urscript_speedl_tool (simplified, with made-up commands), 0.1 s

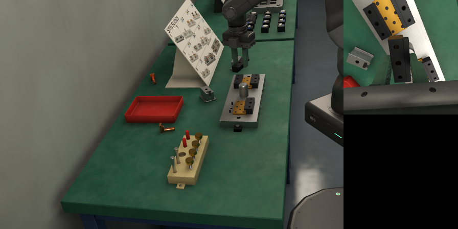R 155 676 1458, 1 100 0, 79 0 -61, 30. Base. Camera 830, -8 51 86, 99 15 0

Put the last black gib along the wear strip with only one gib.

speedl(in_tool([-0.259, 0.019, 0.081, -0.01, 0.03, -0.78]), a=5)
rq_move(255)
set_base([0.000, 0.000, 0.00])
